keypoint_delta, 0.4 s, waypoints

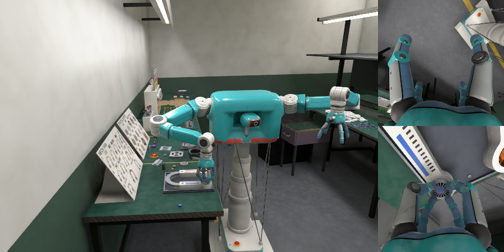R 74 660 1194, 0 100 0, 96 1 29, 29, tips 0 -21 123, 21 0 123, 0 21 123, -21 0 123. L 712 444 1210, 0 100 0, -100 0 -3, 126, tips 0 73 123, 73 0 123, 0 -73 123, -73 0 123. Base. Camera 1516, -1 30 96, 100 2 0

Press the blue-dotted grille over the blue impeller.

R499515500496500500505500503t500500501i501500501m500500500r499500500 L500500500t500500500 B500500500
